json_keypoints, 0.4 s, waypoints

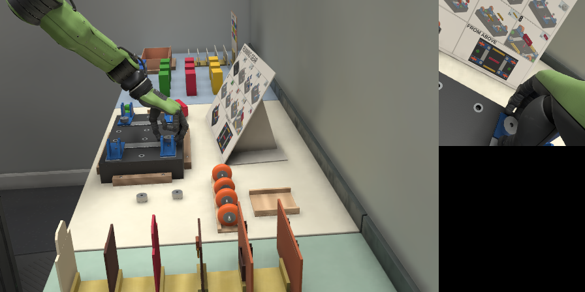R 232 -518 82, -1 1 -100, 56 -83 -1, 32, tips 15 23 125, 24 70 125, 6 70 125, -10 40 66. Base. Camera -662 -1340 566, 74 54 -39, 58 -81 -3
{"arm": {"points": [233.6, -518.6, 202.1, 217.5, -495.8, 82.5, 246.7, -539.2, 81.7], "thumb": [15.1, 22.8, 124.5], "index": [23.6, 70.0, 125.1], "middle": [5.9, 70.3, 125.1], "ring": [-10.0, 40.4, 65.7]}, "base": [0.0, 0.0, 0.000]}

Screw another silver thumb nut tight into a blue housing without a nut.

{"arm": {"points": [233.2, -517.5, 202.1, 208.5, -506.9, 82.3, 256.0, -528.0, 81.9], "thumb": [15.2, 22.8, 124.6], "index": [23.5, 69.9, 125.2], "middle": [5.7, 70.6, 125.1], "ring": [-9.9, 40.4, 65.8]}}
